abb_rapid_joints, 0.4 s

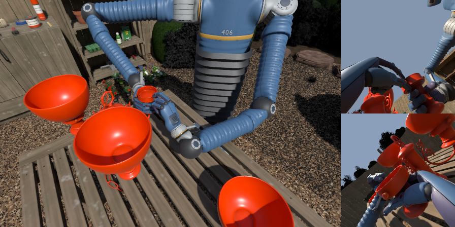R joints 107 83 -141 130 108 37 53, 568 -305 156, 41 91 0, 91 -41 1, 27, tips 15 4 145, 22 51 142, 6 43 138, -11 56 139. L joints 50 -2 -49 70 151 -76 -84, 602 -302 199, -62 -78 -12, 7 9 -99, 7, tips 23 -23 145, 23 -59 142, 5 -31 67, -8 -29 61. Torso joints 321. Camera 1111 -133 651, -70 -14 -70, -17 99 -3
T_ROB_R: MoveAbsJ [107.3,83.4,-140.9,130.3,107.6,37.2,52.6], vmax, fine, tool0;
T_ROB_R: g_MoveTo 27.4;
T_ROB_R: Set_thumb [14.7,4.3,145.2];
T_ROB_R: Set_index [22.3,50.8,142.3];
T_ROB_R: Set_middle [5.7,42.7,138.2];
T_ROB_R: Set_ring [-10.5,56.2,139.3];
T_ROB_L: MoveAbsJ [49.7,-1.9,-49.0,70.0,151.2,-75.8,-83.6], vmax, fine, tool0;
T_ROB_L: g_MoveTo 6.5;
T_ROB_L: Set_thumb [23.0,-23.3,144.9];
T_ROB_L: Set_index [23.1,-59.1,142.5];
T_ROB_L: Set_middle [5.3,-30.5,67.4];
T_ROB_L: Set_ring [-8.5,-28.9,60.9];
Set_torso [321.3];

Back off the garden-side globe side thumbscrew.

T_ROB_R: MoveAbsJ [107.2,83.3,-140.9,130.3,107.7,37.1,53.2], vmax, fine, tool0;
T_ROB_R: g_MoveTo 12.4;
T_ROB_R: Set_thumb [16.4,14.9,146.6];
T_ROB_R: Set_index [20.5,40.1,138.5];
T_ROB_R: Set_middle [5.7,42.6,138.1];
T_ROB_R: Set_ring [-11.4,52.9,138.4];
T_ROB_L: MoveAbsJ [49.7,-1.9,-49.0,70.0,151.2,-75.7,-83.5], vmax, fine, tool0;
T_ROB_L: g_MoveTo 0.0;
T_ROB_L: Set_thumb [22.9,-28.1,144.9];
T_ROB_L: Set_index [22.0,-42.6,140.8];
T_ROB_L: Set_middle [5.3,-30.2,68.0];
